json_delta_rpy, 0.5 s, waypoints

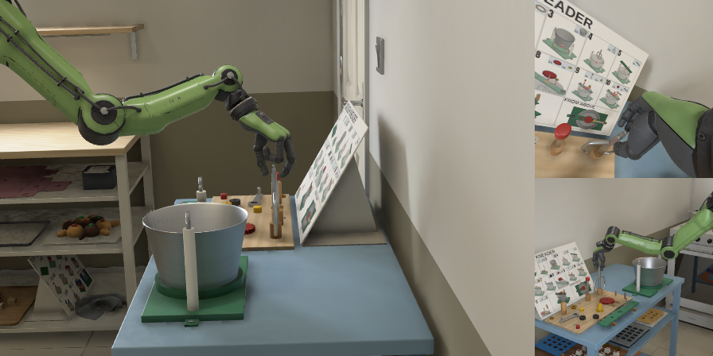R 577 -483 167, 0 0 -100, 51 -86 0, 28, tips 15 25 125, 24 68 125, 6 68 125, -10 40 67. Base. Camera -448 -1845 571, 58 78 -24, 80 -60 -3

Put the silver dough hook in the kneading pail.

{"arm": {"position": {"x": -0.5, "y": -0.4, "z": -15.2}, "rotation": {"roll": -0.1, "pitch": -0.3, "yaw": 1.3}, "thumb": {"thumb_x": -0.3, "thumb_y": -1.0, "thumb_z": -0.1}, "middle": {"middle_x": 0.0, "middle_y": 0.2, "middle_z": 0.1}, "ring": {"ring_x": 0.0, "ring_y": 0.1, "ring_z": 0.0}}}
